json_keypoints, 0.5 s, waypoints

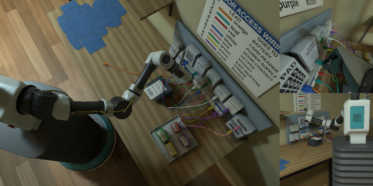R 426 -736 190, 44 -37 -82, -65 -76 0, 0, tips 14 40 125, 16 56 126, 7 44 69, -10 40 61, -21 39 55. Base. Camera -108 -664 1216, 33 15 -93, 29 -95 -5
{"arm": {"points": [372.9, -691.4, 287.8, 432.5, -728.7, 190.0, 419.5, -743.9, 189.9], "thumb": [14.5, 40.1, 124.8], "index": [15.9, 55.8, 126.4], "middle": [6.6, 44.1, 68.5], "ring": [-9.7, 40.5, 60.9], "little": [-20.7, 39.5, 54.8]}, "base": [0.0, 0.0, 0.000]}

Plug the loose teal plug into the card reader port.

{"arm": {"points": [376.9, -693.4, 288.4, 436.6, -730.6, 190.6, 423.4, -746.1, 190.5], "thumb": [17.1, 65.7, 113.8], "index": [20.7, 29.5, 114.7], "middle": [6.7, 44.2, 62.7], "ring": [-9.7, 41.5, 56.9], "little": [-21.1, 40.5, 52.2]}}
